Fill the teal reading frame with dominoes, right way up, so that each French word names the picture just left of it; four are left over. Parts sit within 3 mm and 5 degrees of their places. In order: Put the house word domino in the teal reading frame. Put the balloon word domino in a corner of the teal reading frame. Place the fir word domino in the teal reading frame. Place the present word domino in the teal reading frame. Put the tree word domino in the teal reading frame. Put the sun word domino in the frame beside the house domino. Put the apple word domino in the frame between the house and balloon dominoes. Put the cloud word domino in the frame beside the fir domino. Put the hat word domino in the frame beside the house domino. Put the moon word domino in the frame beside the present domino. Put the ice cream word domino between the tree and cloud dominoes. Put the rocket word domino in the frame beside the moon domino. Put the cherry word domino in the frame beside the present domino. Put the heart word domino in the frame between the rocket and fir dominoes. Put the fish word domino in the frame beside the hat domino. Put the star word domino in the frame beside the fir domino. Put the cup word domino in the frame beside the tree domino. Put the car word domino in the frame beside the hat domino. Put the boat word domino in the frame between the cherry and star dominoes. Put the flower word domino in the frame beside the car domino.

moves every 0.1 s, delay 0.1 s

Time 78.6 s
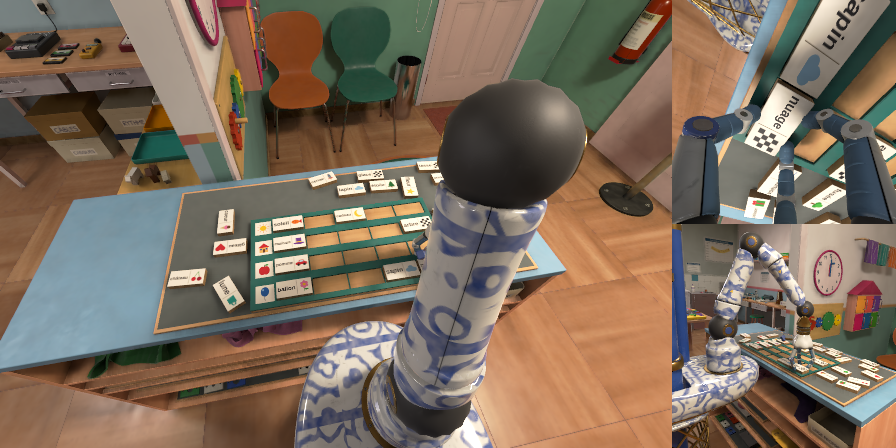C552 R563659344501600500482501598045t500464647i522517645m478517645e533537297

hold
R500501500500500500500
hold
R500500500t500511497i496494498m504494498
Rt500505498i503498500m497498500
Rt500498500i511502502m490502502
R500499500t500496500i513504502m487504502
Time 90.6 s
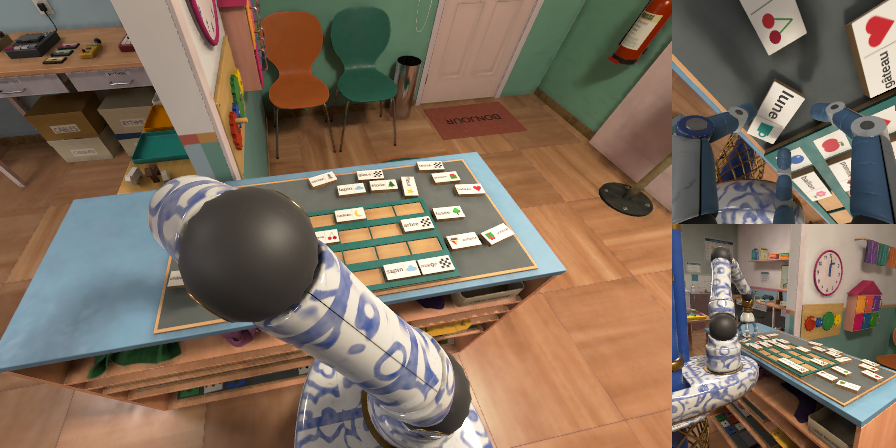C552 R438655328500600501579500562066t500459646i535520646m465521646e485548279

hold
hold
R501504500
R501508500
R500510500500499500500
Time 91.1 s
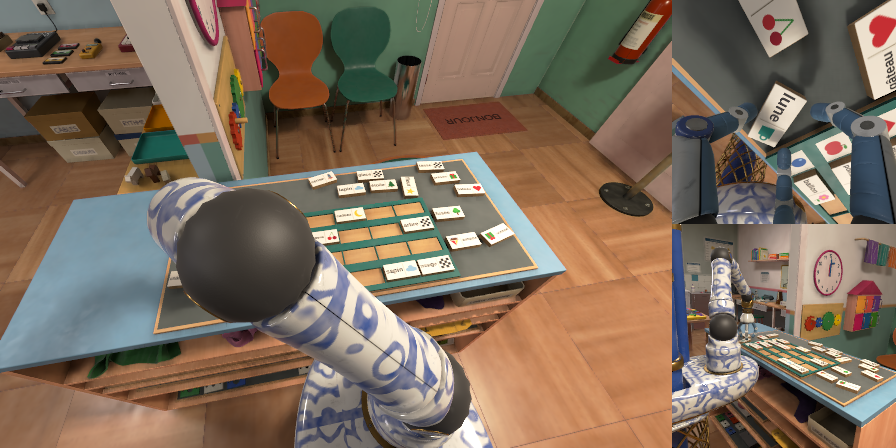C552 R438657328500600500579500562066t500459646i535520646m465521646e484548279

R500510500
R501509500
R501507500
hold
hold
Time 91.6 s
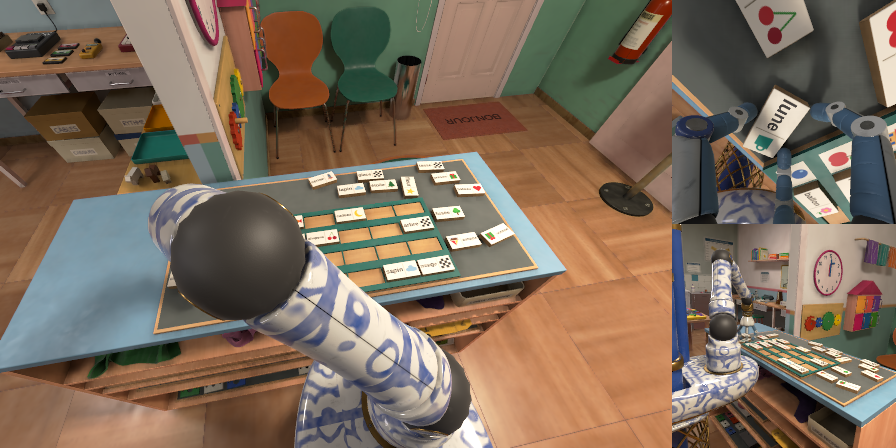C552 R438661328500600500578500563066t500459646i535520646m465521646e483550280

hold
Rt500505500i496497500m504497500
Rt500511500i491495500m509494500
Rt500512500i490494500m510494500
Rt500501500i500499500m501499500
Rt500504498i497496498m503496498
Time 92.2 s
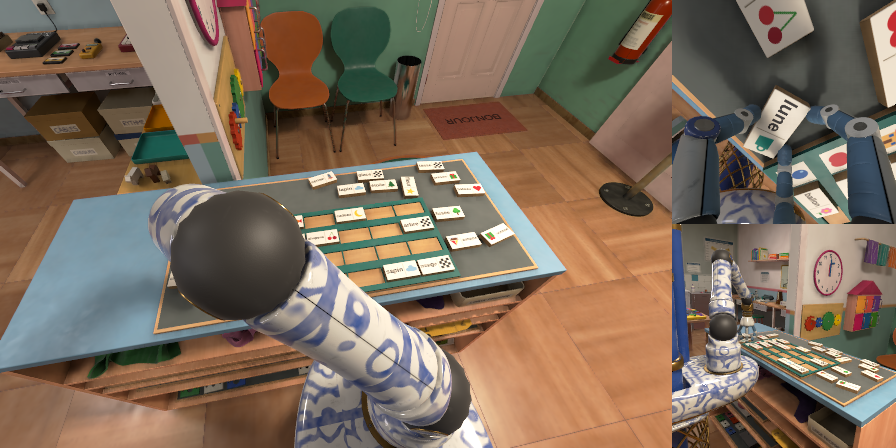C552 R438661328500600500578500563055t500464648i529519647m471519647e483549280

Rt500509496i492493496m508493496
Rt500512496i489491496m511491496
Ri491492497m509492497
Rt500514496i493491497m508491497
Rt500513497i495491498m505491498
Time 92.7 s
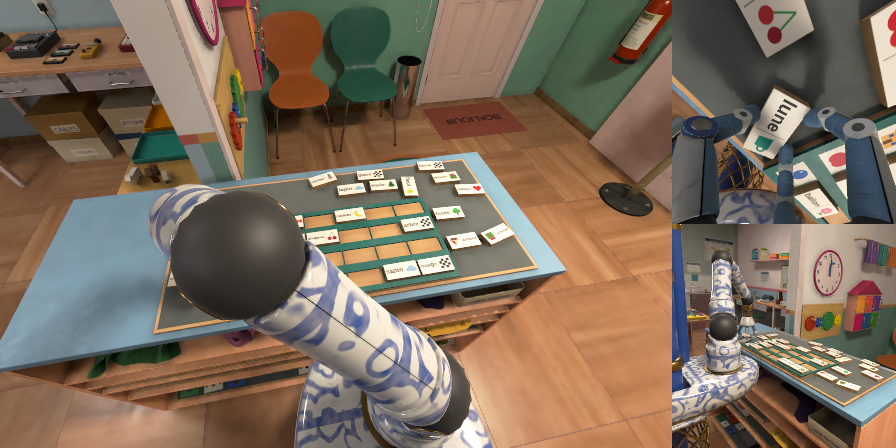C552 R438661328500600500578500563048t500464646i524516645m476517645e483549280

R500498500i496491498m504490498
R500495500
R500490500i497491498m504489497
R501485501
R505482504500498500500i499491498m503490497
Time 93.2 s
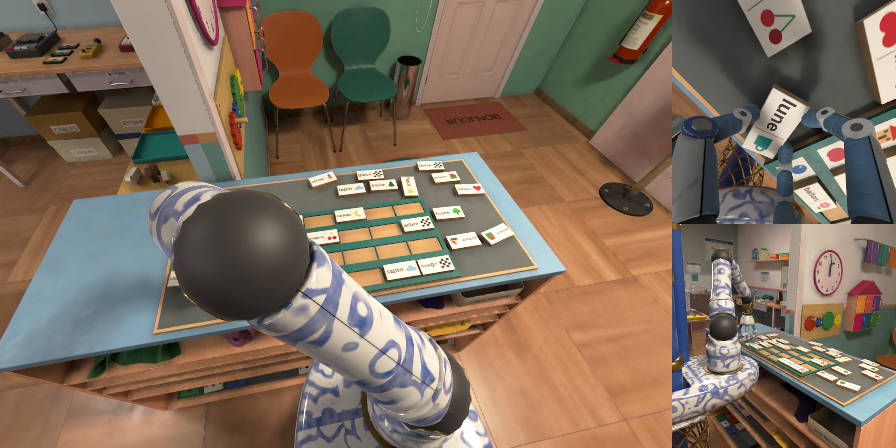C552 R438656328500600500578500563048t500463647i524516645m475516645e485548280

R513481509500495500500
R525483517500492500500
R538487525500488500500i499491499m502490498
R547492531500485500500
R552496535500483499500
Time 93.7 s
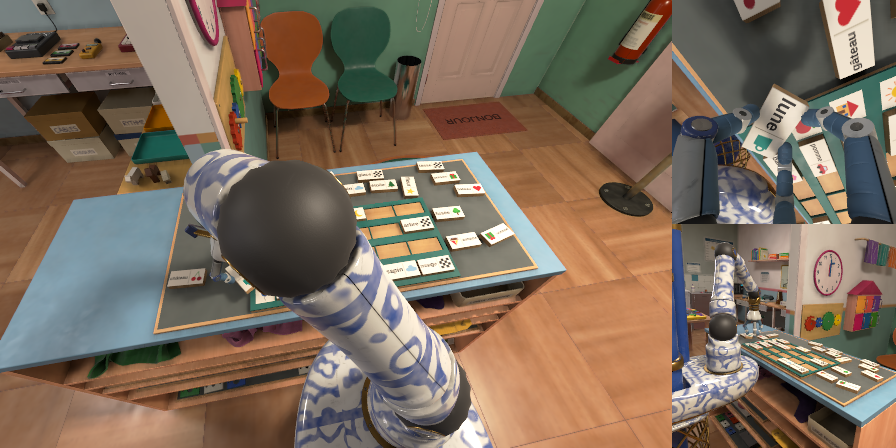C552 R453650338499600500566500575048t500463647i525515645m475516645e495543284

R554499536500482499500e516496515
R555500537500482499500
R555500536500482500500
R554500537500481500500
R554500537501481500500
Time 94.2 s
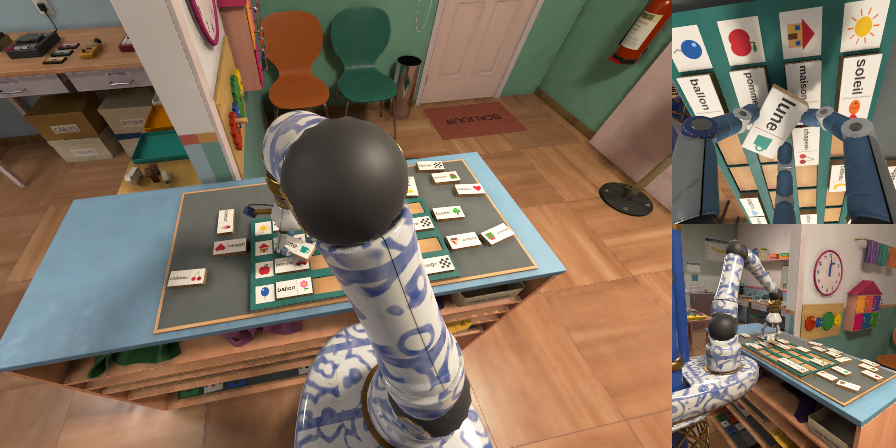C552 R482650357499600499537501593048t500462647i525515645m475516645e504541293

R554499537501482499500
R555500536501482499500
R555501536500482499500
R554502536500482500500
R554504536501482500500
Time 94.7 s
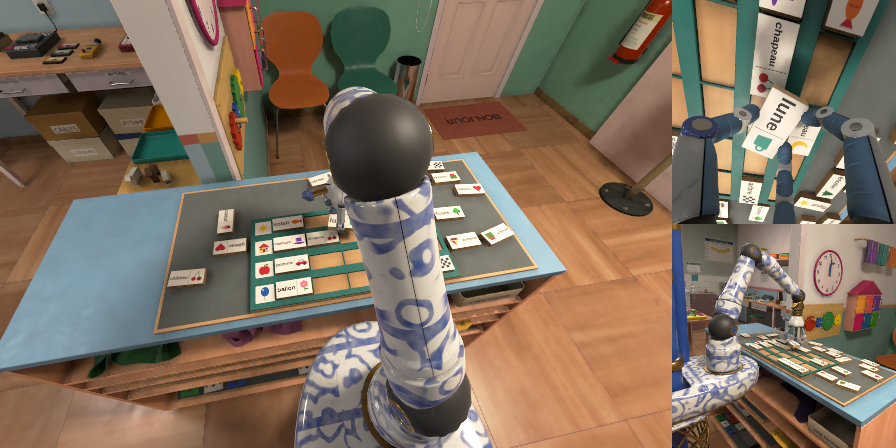C552 R514650378499600499502501600048t500462647i525515645m475516645e512545307

R549506533501483500500i500491498m501490498
R541508527501486499500
R529507519501490499500e508512518
R517505511501494500500e503508511
R507503505e501503505
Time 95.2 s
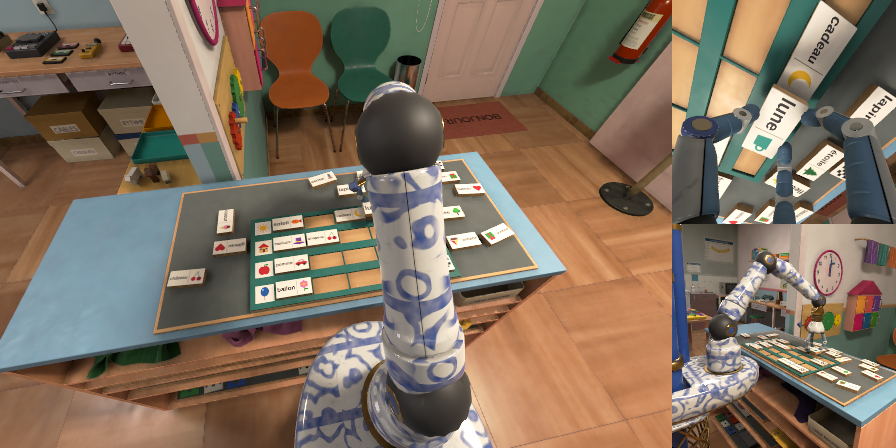C552 R531653389499600500483500598048t500462647i525515645m475515645e518551319

hold
R500500500
Rt500515496
hold
R500501500
R500504501
R501507501500501500500
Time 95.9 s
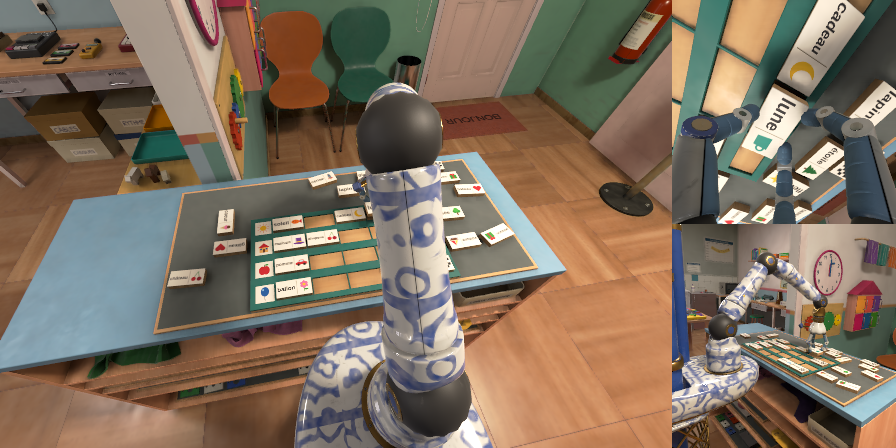C552 R531654389499600500482500598048t500462647i525515645m475515645e518552320

R501508500
R500508500
R500507500
R500505500
hold
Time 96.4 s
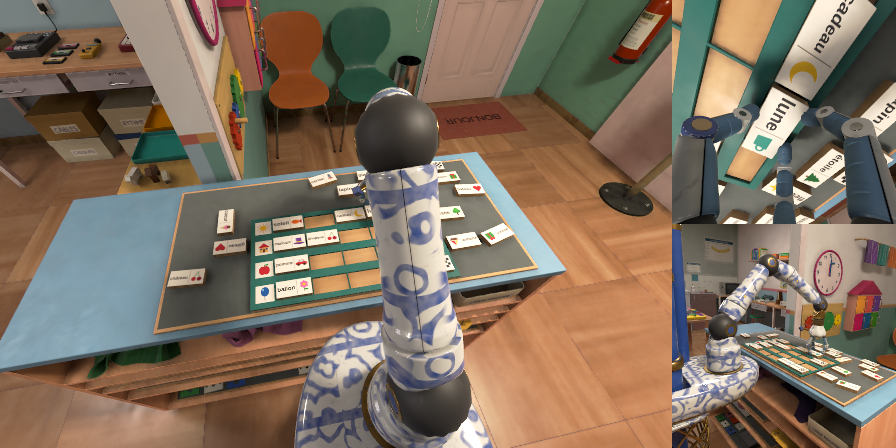C552 R531659390499600500483500599048t500462647i525515645m475515645e518553322

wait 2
Rt500508498i500496499m501496499
R500499500t500501500i499500500m501500500
Rt500499500i501500500m499500500
Rt500499500i502500500m498500500
Rt500498500i503501500m497500500
R500499500t500498500i503501500m497501500
R500497500t500496500i508504501m492503501
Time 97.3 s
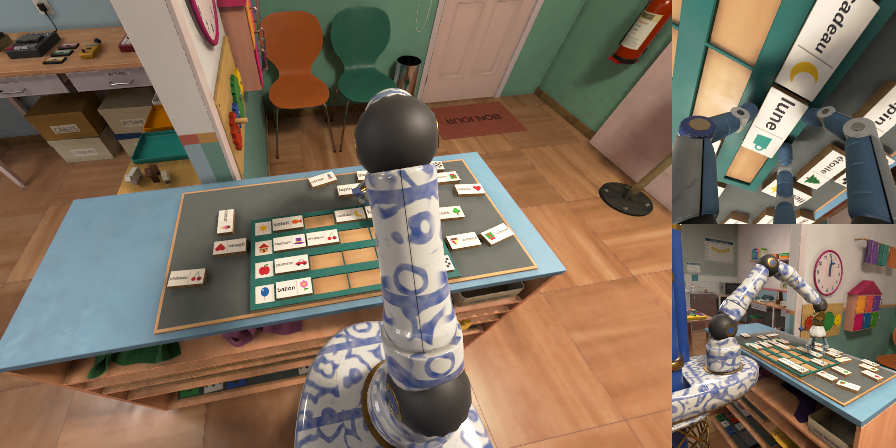C552 R531659390499600500483500599053t500459647i526516645m473517645e518553322

R500494500t500498499m493503501
R500491500t500501499i506503501
R500488502m497501501
R500486511t500502500i502501500
R499486522500501500500
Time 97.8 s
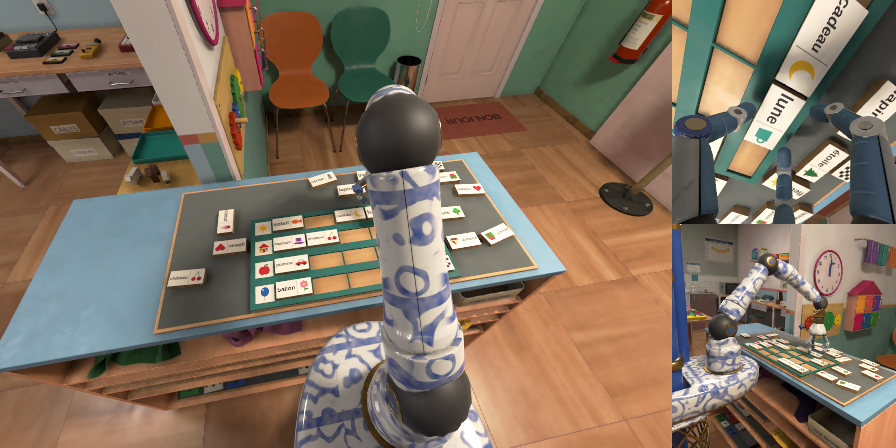C552 R531654390499600500483500599065t500458646i534520646m466520647e518552321

R498489538500502500500i501500500
R497494551500503500500
R497501559500503500500
R497507561501503500500
R497510555
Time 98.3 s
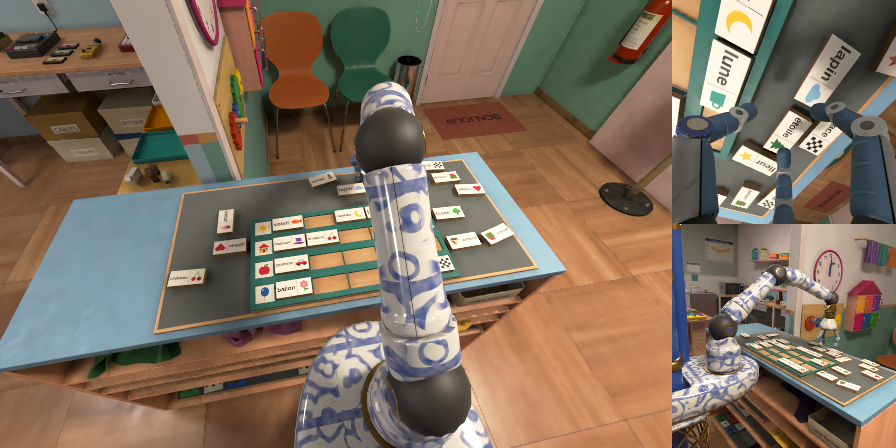C552 R530651414500600499487501599065t500459646i535520646m465520647e521572339

R498511545501502500500
R499509528
R499507514
hold
R500501502
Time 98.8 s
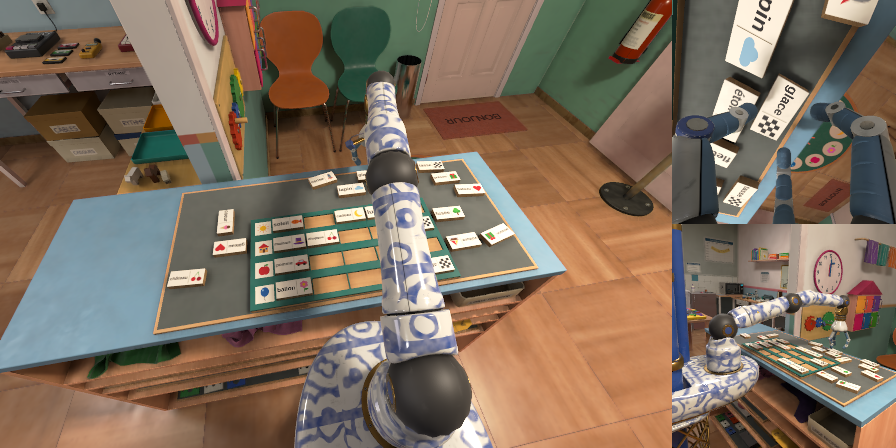C552 R529655431501600500490500599065t500459646i535520646m465520647e527596350

hold
hold
R499503501502500500500
R499506502503499500500
R499508501
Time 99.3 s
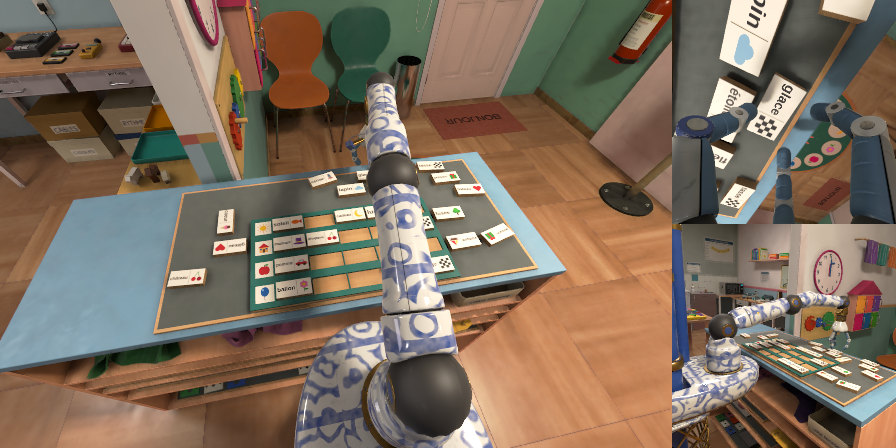C552 R529656431500600502490498599065t500459646i535520646m465520647e526593349

R500508501501500500500
R500506501
R500502501
R500501504
R500500507
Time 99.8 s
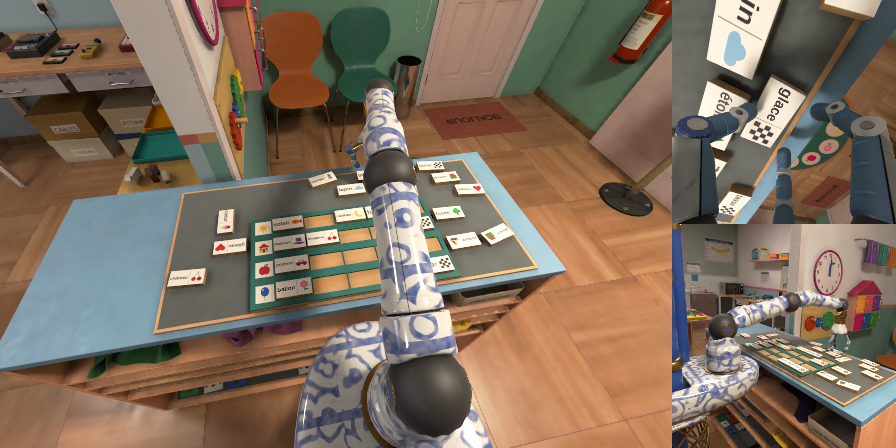C552 R529659432500600503489497599065t500459646i535520646m465520647e526595349

R500500508
R499500505e511531505
R500498501e505511501
R500495499e498493498
R500496499
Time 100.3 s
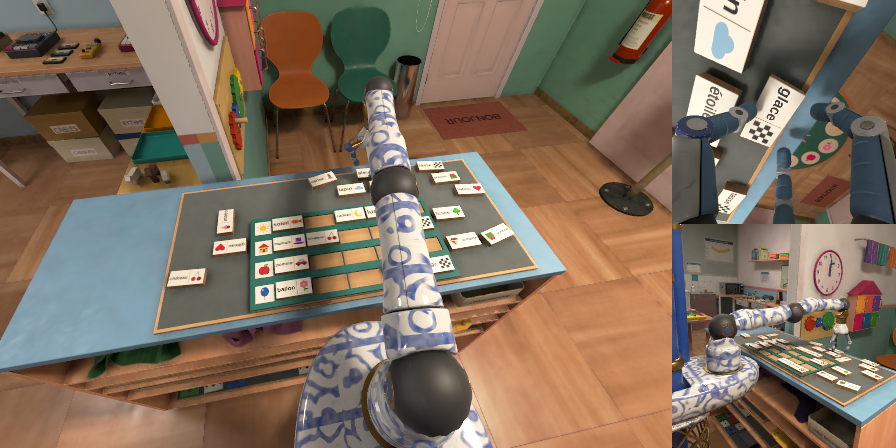C552 R529658434500600503489497599065t500459647i535520646m465520647e529603351

hold
hold
hold
R500502499
R501505497
R501506497
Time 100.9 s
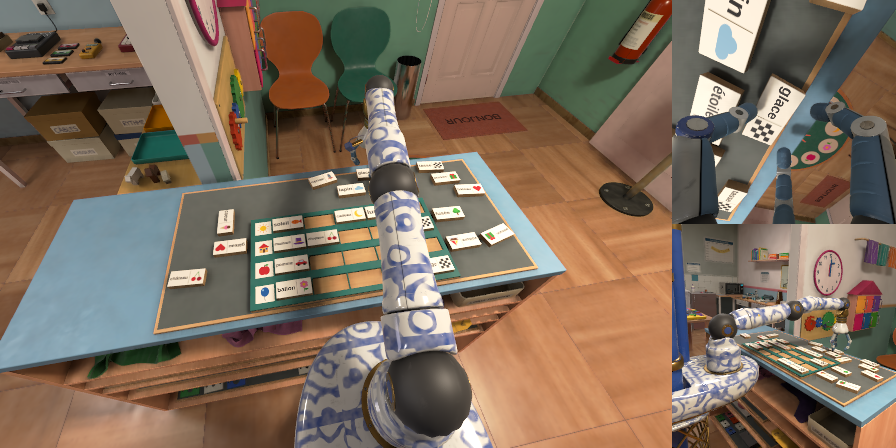C552 R529658434500600503489497599065t500459647i535520646m465520647e527599350

R500506497
R500505499
R500504500
hold
hold
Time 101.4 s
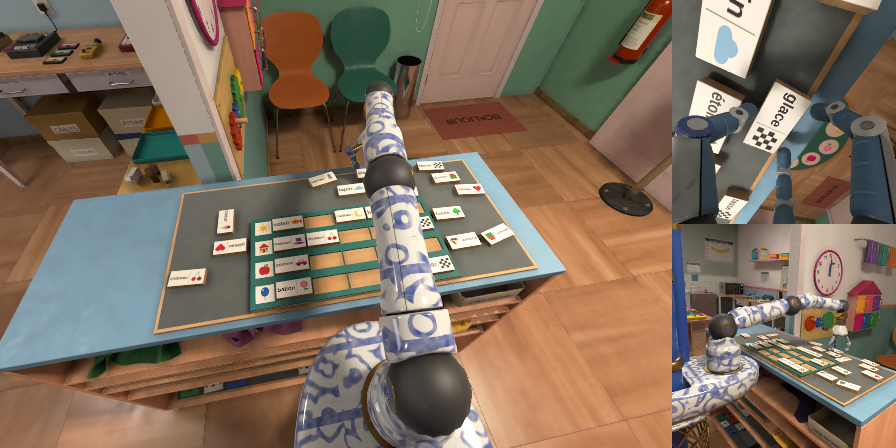C552 R529661433500600503489497599065t500459647i535520646m465520647e526597350

hold
Rt500504500i497498500m504498499
Rt500509500i492496500m509495499
Rt500512500i490494500m511494500
Rt500499500i491494500m499500500
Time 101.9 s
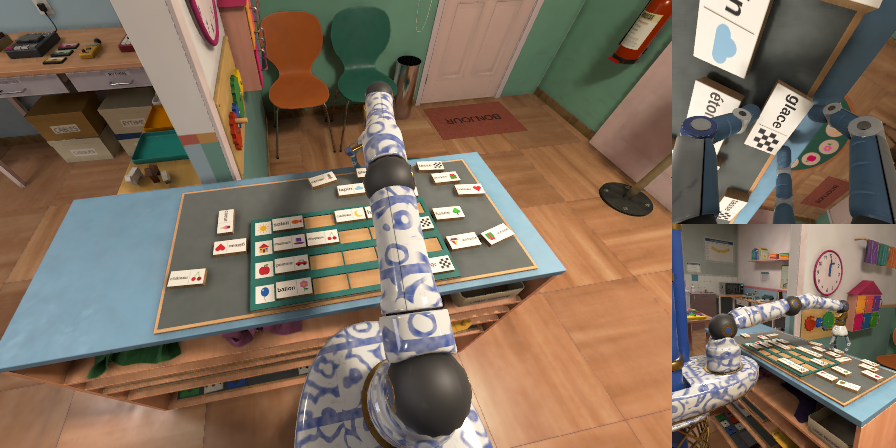C552 R529661433500600503489497599054t500464648i529518647m471518647e526597350

Rt500504499i498497499m502497499
Rt500509497i495494497m507493497
Rt500513496i490493495m513492495
hold
Rt500514496i489491496m510492496
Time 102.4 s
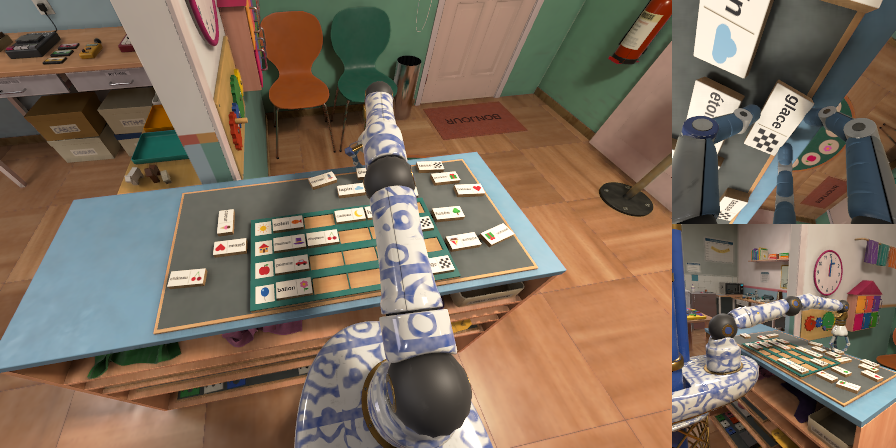C552 R529661433500600503489497599047t500464647i524517645m477517645e526597350

Rt500514496i493491497m506492498
R500499500i495491498m505491498
R500496500
R500491500
R501486499i496490498m504490498
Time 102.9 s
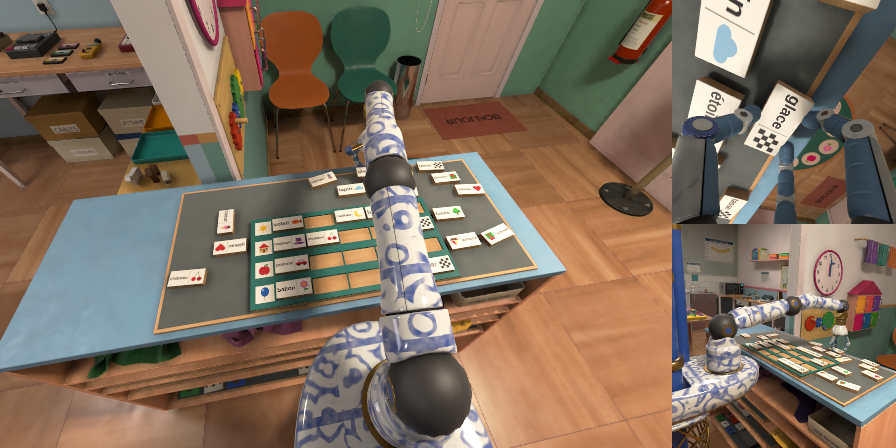C552 R529659433500600503489497599046t500464647i523517645m477517645e526597350

R502483496
R505481489
R509481479
R515485465499499500500i496489497m503489497
R520490453499498499500
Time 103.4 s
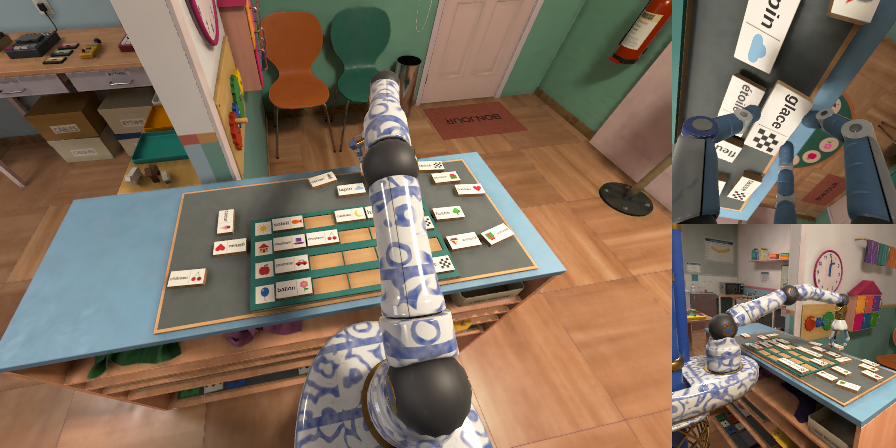C552 R533651425500600503489497599046t500464647i523517645m477517645e523578342

R523495446
R524498443499499499500
R525499443498499500500i497490498m502490498
R526500443498498500500
R526500443
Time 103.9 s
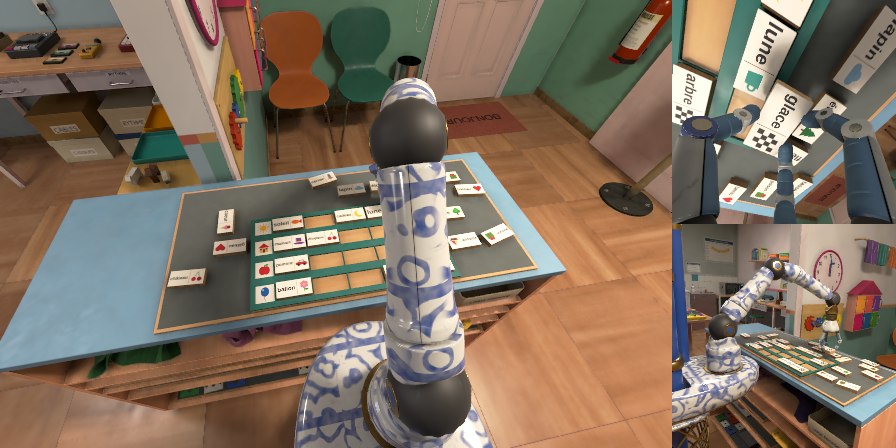C552 R545650395500600503486497599046t500463647i523516645m477516645e524553323

R525501443498499499500
R525504443498499499500i498489498m501490498
R525506447498498499500
R521507455
R516508465498499500500
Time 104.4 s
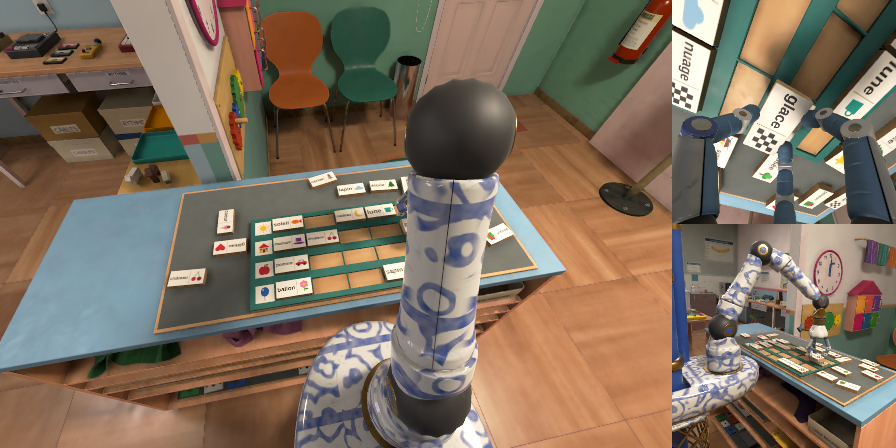C552 R557652367501600502483498598046t500463647i523516645m476515645e530541306

R510507478
R505504490
R502502497
R501500499
hold
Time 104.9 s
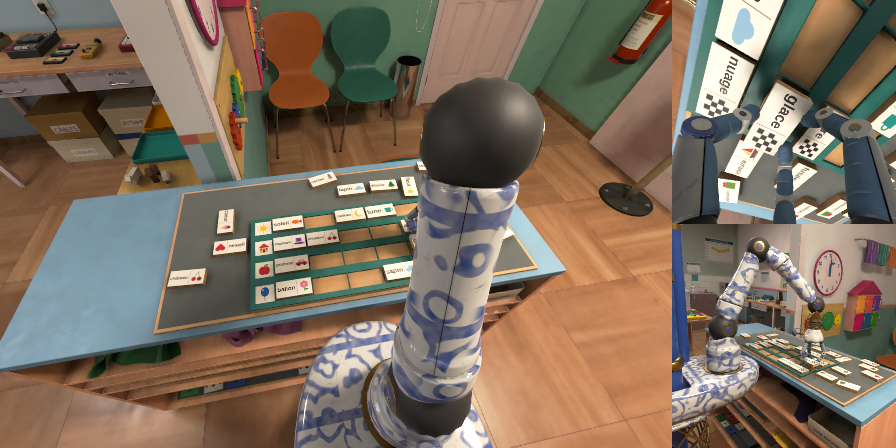C552 R560654361501600500482500598046t500463647i523516645m476515645e531540304

hold
R500503501
R500506501500499501500
R500507500
R500508500
R500507500m500490499
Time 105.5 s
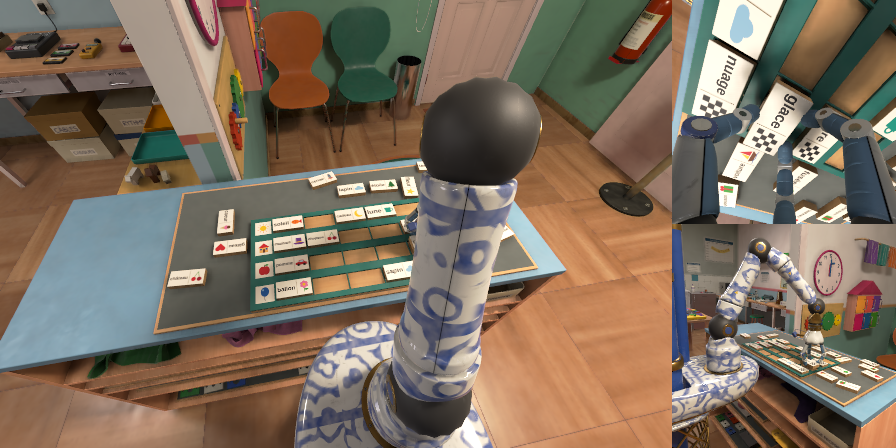C552 R560657361500600500481500598046t500463647i523516645m476515645e532541306

R500506500
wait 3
Rt500508498i499496499m501496499
R500499500t500501500i499500500m501500500
Rt500499500i501500500m499500500
Rt500499500i502500500m498500500
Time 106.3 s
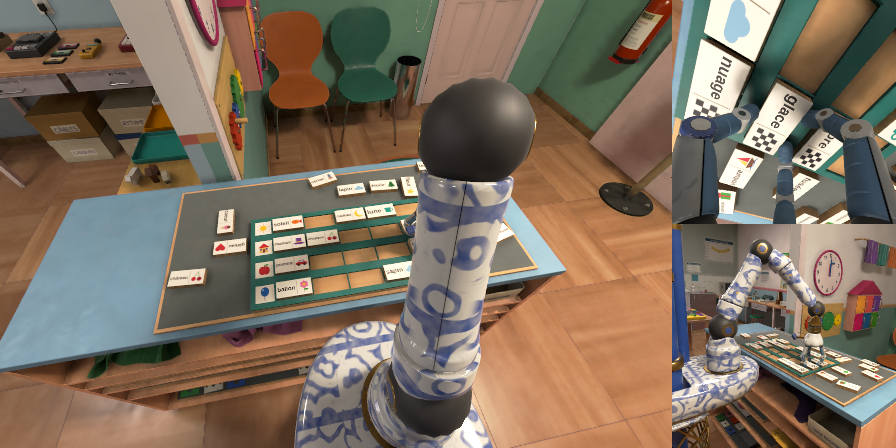C552 R560659361500600500481500598048t500461647i523517645m476516646e532542307

Rt500498500i503500500m497501500
R500499500t500498500i503501500m496501500
R500497500t500495499i510504500m490504500
R500495500t500496500i509504501
R500491500t500499500i508503501
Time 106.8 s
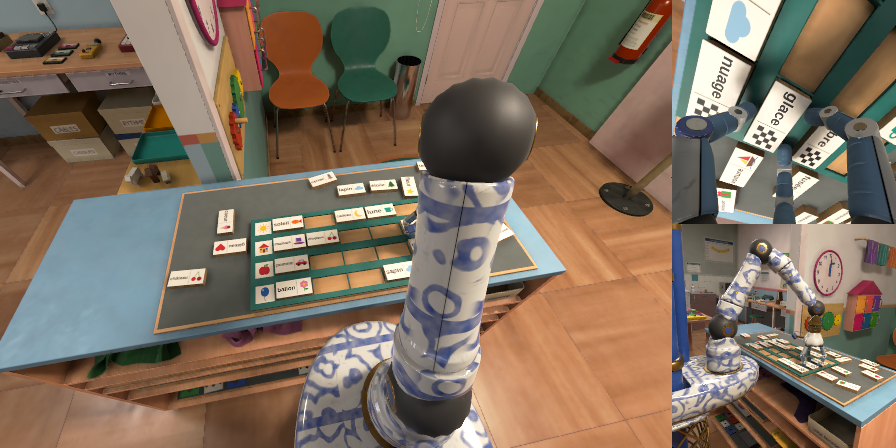C552 R560658361500600500481500598063t500456647i531520646m467519646e532542306

R501487502t500503500i504501501
R506485507m499500501
R512486515500501500500
R521490526500502500500
R528495535500503500500e505518530
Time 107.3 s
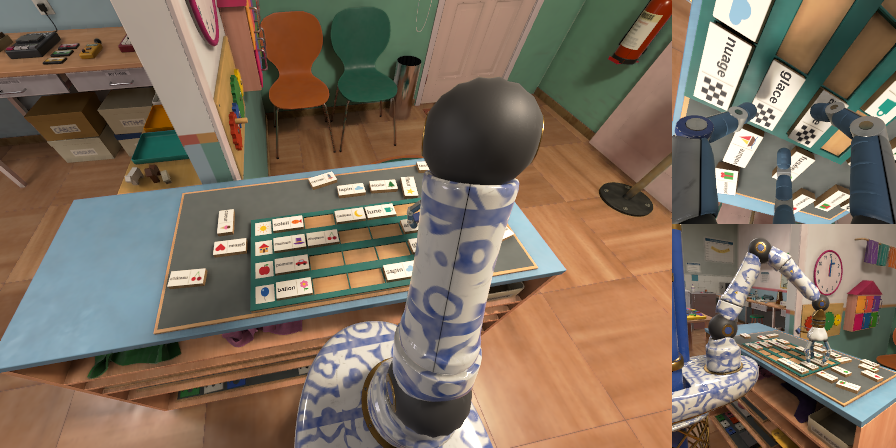C552 R565651367500600500483500599066t500458647i535521647m465520647e533542308

R532501541500503500500
R533506542500503500500
R530509537
R525510530501502499500
R515508519
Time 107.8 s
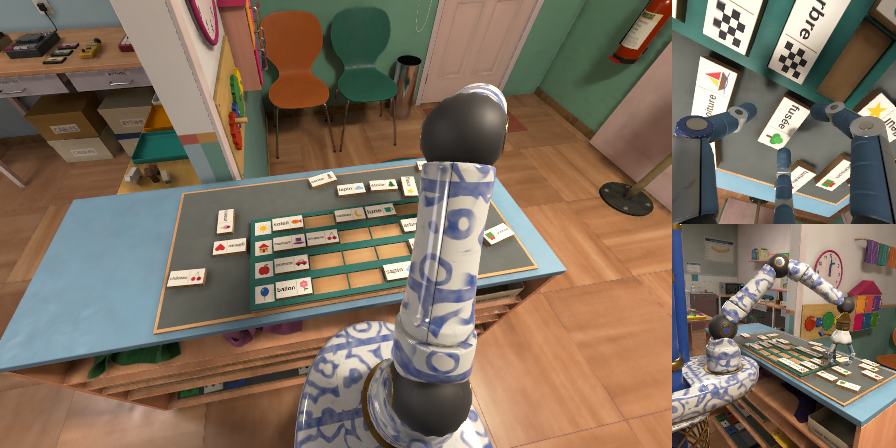C552 R581653387500600499487501599066t500459647i535521647m465520647e540556326

R507506509
R503503503
hold
hold
hold
hold
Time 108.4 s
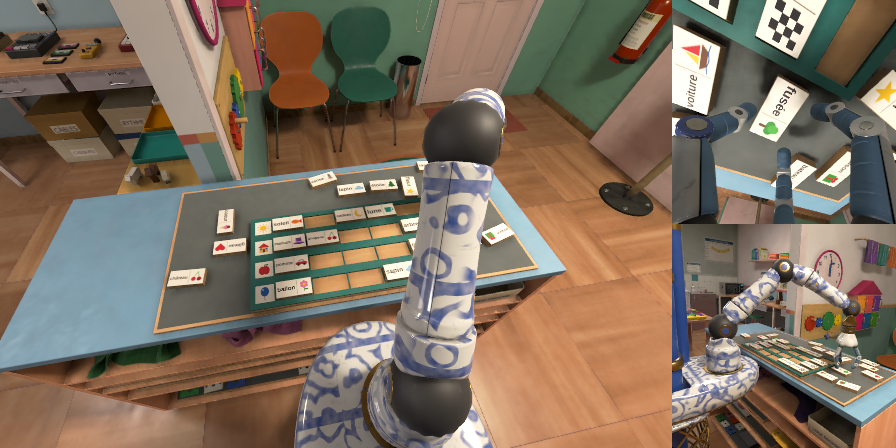C552 R583655389500600500488500599066t500459647i535521647m465520647e541558328

R500504500
R500508500
R499510500
R499510500500499500500
R500509500
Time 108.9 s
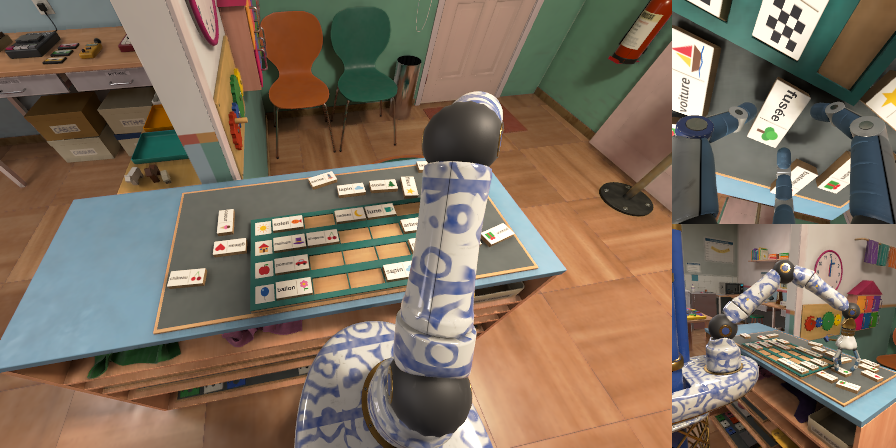C552 R583659389500600500487500599066t500459647i535521647m465520647e541560330

R500507500
R500504500
hold
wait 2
Rt500506500i495497500m505497500
Rt500511500i490494500m510494500
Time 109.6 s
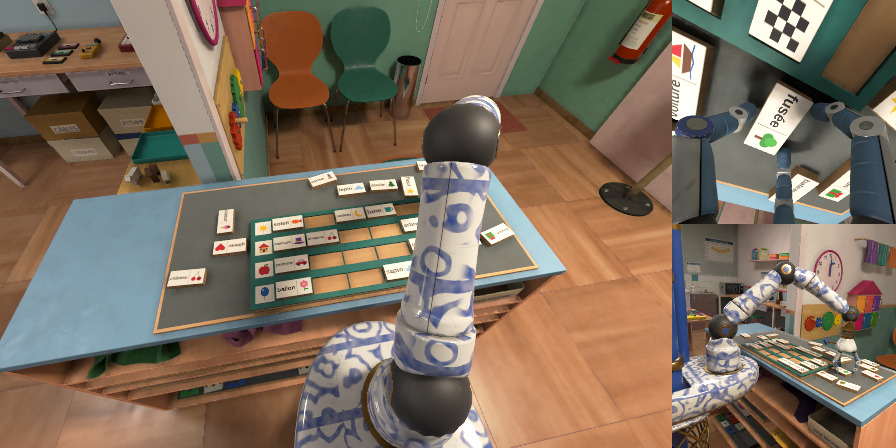C552 R583661389500600500487500599064t500460647i534520647m466520647e542560330

Rt500512500i490494500m511494500
Rt500501499i499498499m502498499
Rt500505497i496495497m505495497
Rt500510496i491492495m509492495
Rt500513497i490492496m510492496
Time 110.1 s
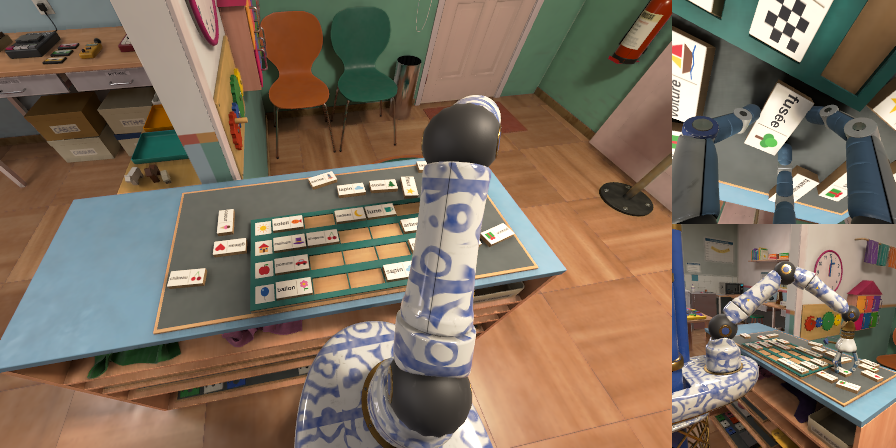C552 R583661389500600500487500599053t500463646i528517646m472517646e542560330

Rt500514497i490492497m509491497
R500498500i494492498m506491497
R500494500t500513497i492492497m509492497
R500489500
R500485500
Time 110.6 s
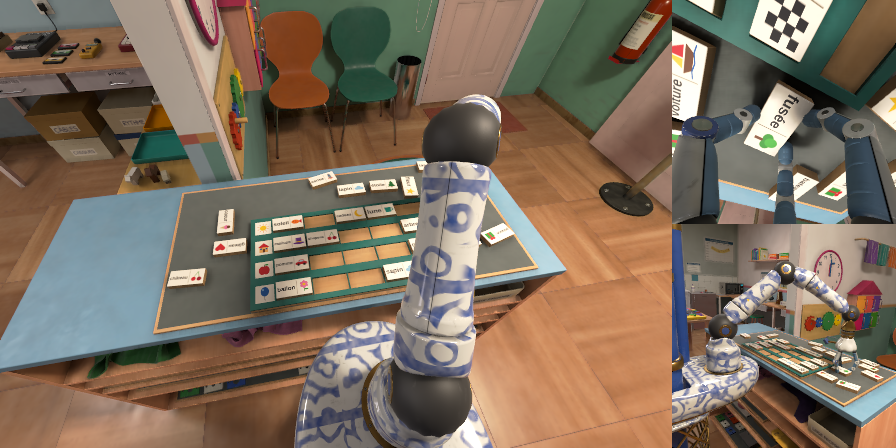C552 R583659389500600500487500599047t500464647i523517645m477517645e541560329

R495482498
R487481495i494492497m505492497
R474483491500499500500
R461487487
R452493483500498500500
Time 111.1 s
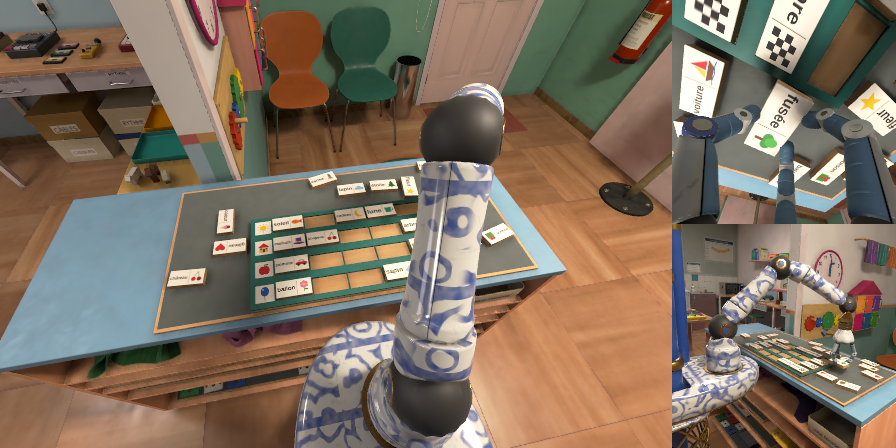C552 R575651387500600500486500599045t500463647i523516645m478517645e535552322

R447497481i495492497m504491497
R445501481499498500500
R445504481e477489481
R450507483499499501500i494493497m506493497e480492484
R458508485499499501500
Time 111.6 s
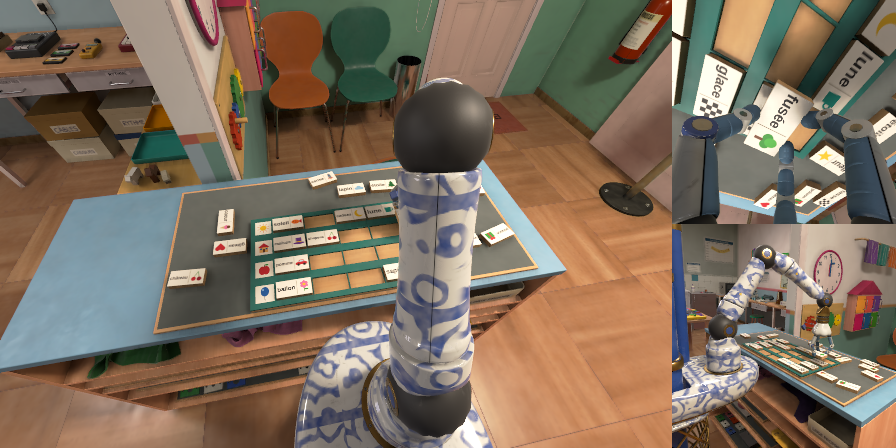C552 R547651377501600500483500599045t500463647i522516644m478516645e524544311

R471507490
R483505494500499500500
R493503497
R498501499
R500500500500500501500
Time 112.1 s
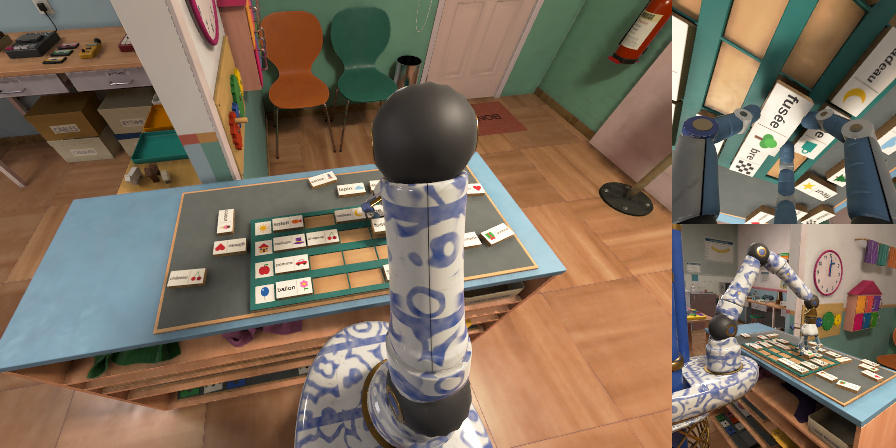C552 R536654373501600500482500598045t500464647i522517644m478517645e521543308

hold
hold
R500503501499500500500
R500507501498500499500
R500509501498500499500
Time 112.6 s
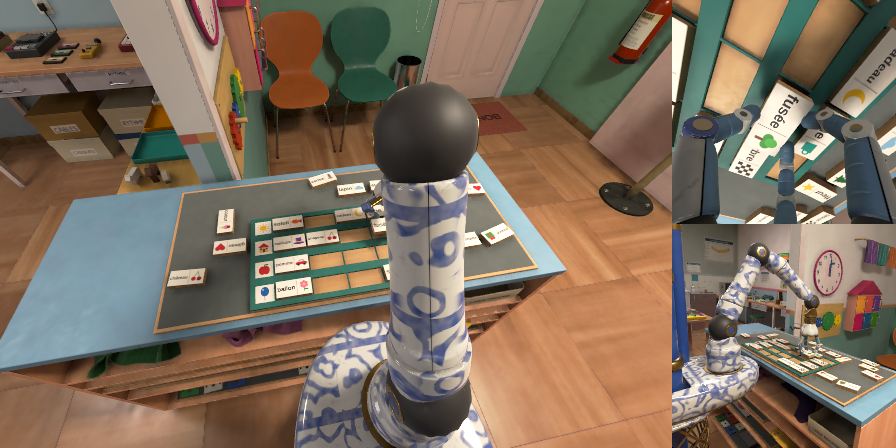C552 R536655373500600499482501598045t500464647i522517644m478517645e521544310

R500508500
R500507500
R500506500
R500504500
hold
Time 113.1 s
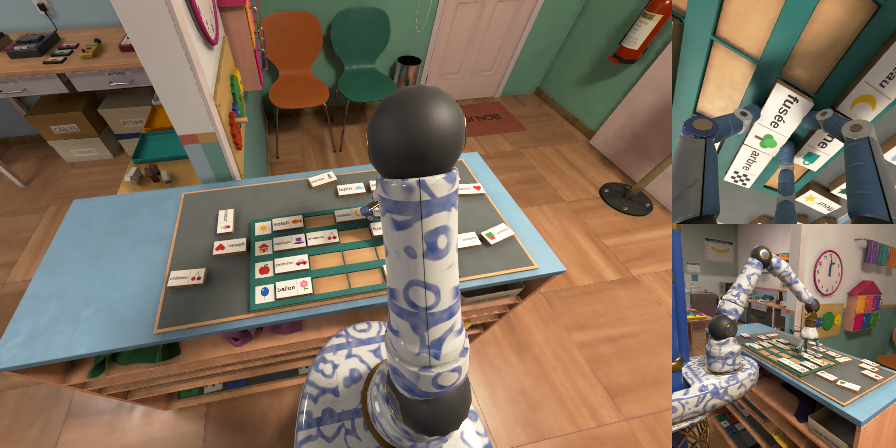C552 R536659373501600498482502598045t500464647i522517644m478517645e520546312

hold
R500500500t500506499i497496499m503496499
Rt500499500i499500500m501500500
R500499500i501500500m499500500
Rt500499500i502500500m498501500
Rt500499500i503501500m497501500
Rt500498500i503501500m497501500
R500497500t500495500i509503501m491503501
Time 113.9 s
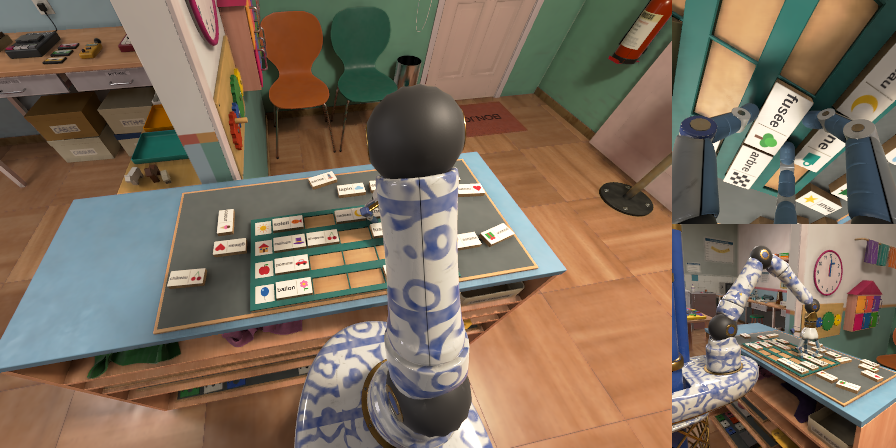C552 R536659373501600498482502598051t500460647i524518645m476519645e520546312

R500494500i509502501m490502501
R500490500t500499499i508502501
R498487502t500502500i505501501m495501501
R493485508500499500500t500502500m497500501
R486486516500498500500
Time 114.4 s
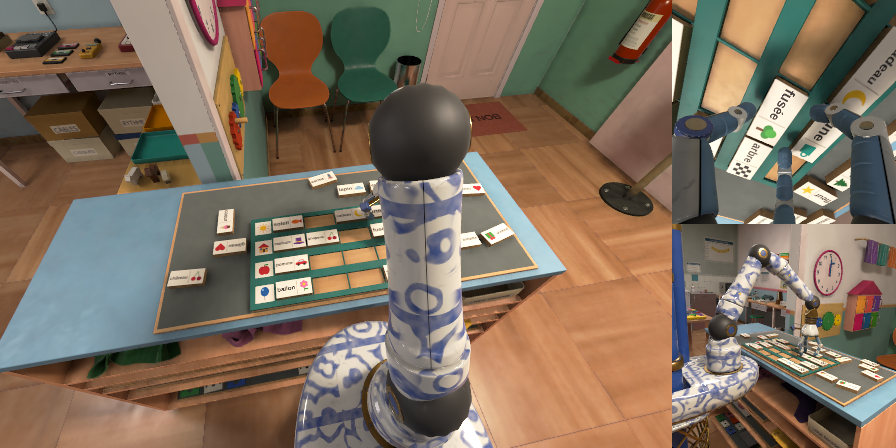C552 R534652376501600498481502598065t500459647i534521646m465520647e520545310

R475489528500496500500
R466493538500494500500
R460496545501494501500
R458499547501494501500
R457501548501493501500
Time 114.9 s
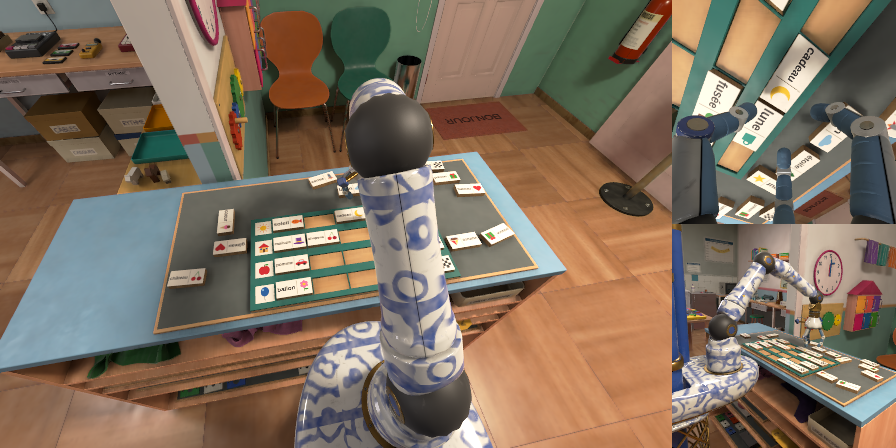C552 R517649395501600498472502596066t500459647i535521646m465520647e513554321

R456502549501493501500
R457505548502494501500
R459508547502494501500
R464510541501494501500
R471511534501495501500
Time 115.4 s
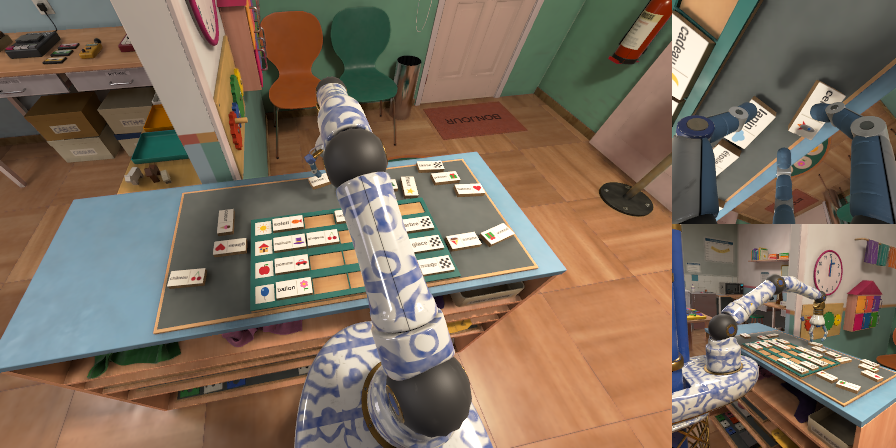C552 R495652419501600499461501592066t500459647i535521646m465520647e508580340

R482509521
R491506511501499501500
R497502505
hold
hold
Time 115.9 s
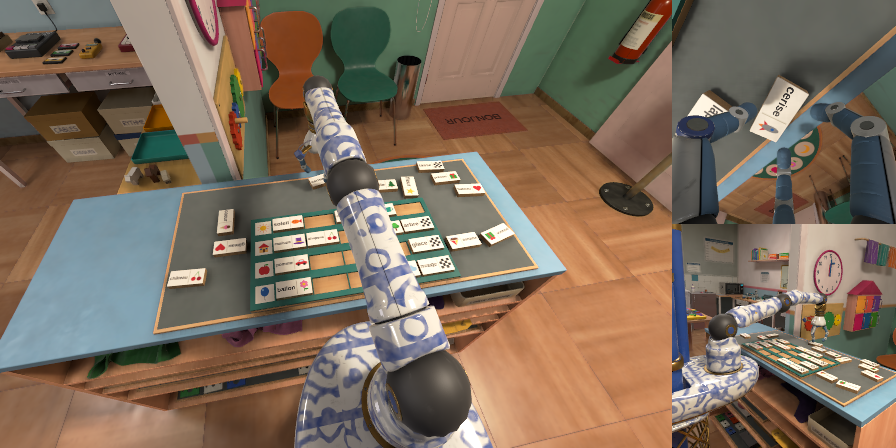C552 R490655425500600499459501591066t500459647i535521646m465520647e508596346

hold
R500504500
R500508500500499500500
R500510499
R500510500
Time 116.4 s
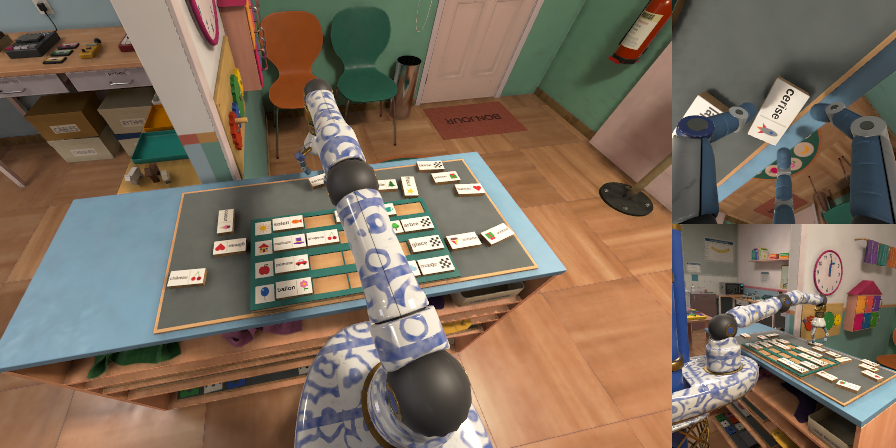C552 R490658425500600500458500591066t500459647i535521646m465520647e508596346

R500509500
R500507500
R500503500
hold
hold
Rt500506500i496497500m505497500
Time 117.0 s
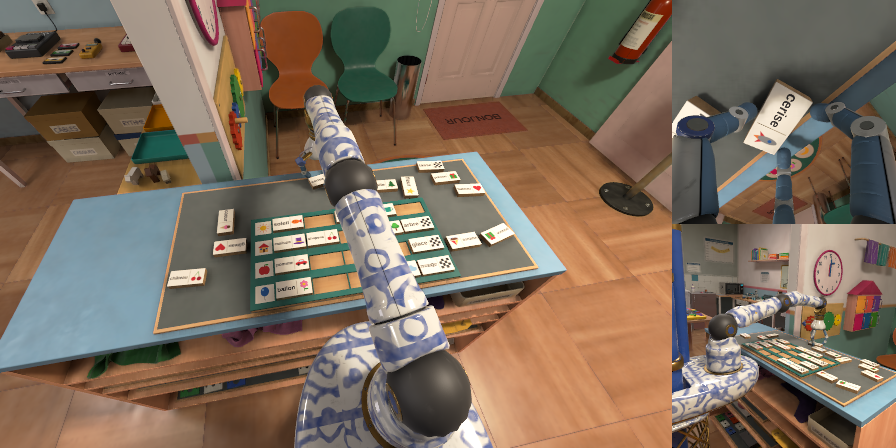C552 R490661425500600500458500591066t500459647i535521646m465520647e508596346

Rt500512500i491494500m510494500
Rt500513500i490494500m511494500
Rt500502499i499499500m502499499
Rt500506497i496495498m504495497
Rt500510496i491492496m509491496
